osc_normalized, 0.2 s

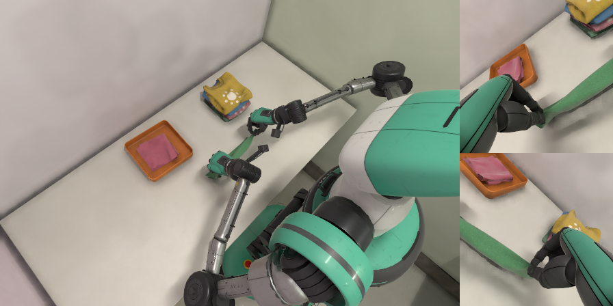R 415 -126 108, -1 6 -100, 98 20 0, 0, tips 16 43 124, 16 58 125, 7 45 63, -10 43 56, -22 42 51. L 391 73 106, 0 -7 -100, -100 -1 1, 0, tips 14 -41 126, 16 -55 126, 7 -45 63, -10 -43 56, -22 -42 51. Base. Camera 158 403 992, 26 -39 -88, -72 -69 10

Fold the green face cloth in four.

[-0.066, 0.002, -0.035, 0.000, 0.022, 0.005, 1.00, 0.000, 0.000, 0.000, 0.000, 0.000, 0.000, 0.000, 0.000, 0.000, 0.000, 0.000, 0.000, 0.000, 0.000, 0.000, -0.067, -0.005, -0.032, -0.001, 0.020, 0.000, 1.00, 0.000, 0.000, 0.000, 0.000, 0.000, 0.000, 0.000, 0.000, 0.000, 0.000, 0.000, 0.000, 0.000, 0.000, 0.000, 0.000, 0.000, 0.000]
